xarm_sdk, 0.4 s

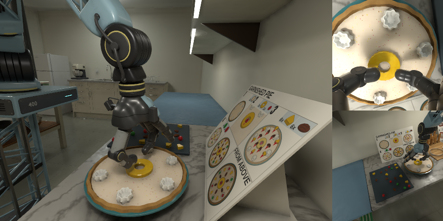R 631 -241 75, 5 9 -99, 50 86 10, 26, tips 0 -26 158, 30 116 164, 0 23 160, -30 118 163. Camera 714 -603 305, -4 97 -25, 100 5 3
arm.set_servo_cartesian([631.4, -241.0, 75.3, 174.0, 0.0, 149.5])
arm.set_gripper_position(144)
arm.move_thumb(0.0, -25.6, 157.6)
arm.move_index(30.3, 116.3, 164.3)
arm.move_middle(0.0, 23.5, 160.4)
arm.move_ring(-30.3, 117.7, 162.8)

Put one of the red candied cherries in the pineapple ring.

arm.set_servo_cartesian([670.5, -162.6, 81.9, 174.6, 0.1, 165.6])
arm.set_gripper_position(150)
arm.move_thumb(0.0, -26.3, 157.7)
arm.move_index(30.3, 124.1, 156.8)
arm.move_middle(0.0, 24.1, 160.4)
arm.move_ring(-30.3, 124.5, 156.8)
